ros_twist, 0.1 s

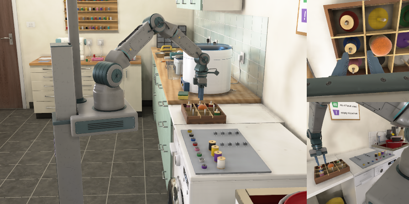R 623 201 99, 0 0 -100, -24 -97 0, 40. Base. Camera -199 -1643 624, 27 93 -27, 96 -28 0

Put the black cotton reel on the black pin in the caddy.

twist: {linear: {x: -0.070, y: -0.222, z: 0.006}, angular: {x: -0.04, y: 0.00, z: 0.00}}
gripper: {position: 0.044}
cmd_vel: {linear: {x: 0.000, y: 0.000}, angular: {z: 0.00}}
